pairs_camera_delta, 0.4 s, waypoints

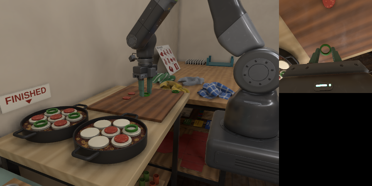R 27 -2 838, 2 96 29, 68 -22 70, 40. Base. Camera 320, -1 -96 -29

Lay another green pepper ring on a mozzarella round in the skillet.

position x=-59 y=+41 z=-135 rotation rx=-0.3 ry=-0.1 rz=+0.2 grip=-1 | base forward=+0 left=+0 turn_left=+0.0
